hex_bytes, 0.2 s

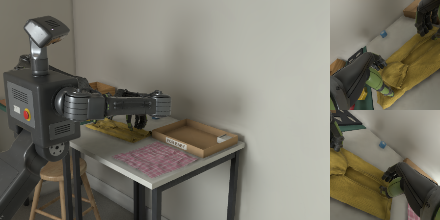R -138 710 1893, -2 99 13, 61 -10 79, 20, tips 15 29 124, 21 64 125, 4 64 125, -13 65 122, -28 67 109. L -292 707 2000, 9 100 -1, -74 6 -67, 73, tips 9 10 123, 21 -78 125, 4 -78 125, -13 -78 121, -27 -80 110. Base. Camera 753, 1 31 95, 100 -2 0

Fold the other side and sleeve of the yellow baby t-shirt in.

7EB7F28AA800800800C918008008008008008008008008008008008008008008007F28098B68008008003D8800800800800800800800800800800800800800800800800800800
